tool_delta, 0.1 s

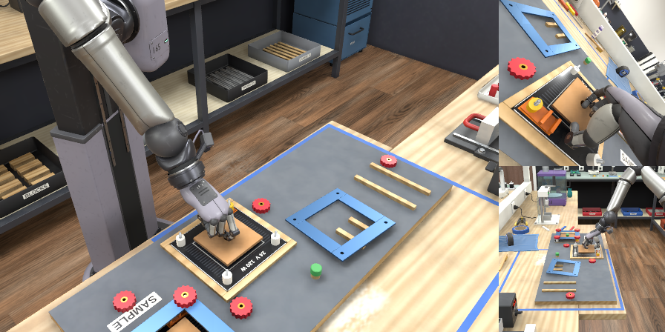R -58 624 606, 3 100 5, 71 2 -71, 20, tips 14 16 91, 14 60 92, 5 38 53, -8 36 47. Camera 660, 0 61 79, 100 0 0

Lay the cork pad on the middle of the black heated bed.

R500500503500500500485t500504498i501493497m500500501r500500500
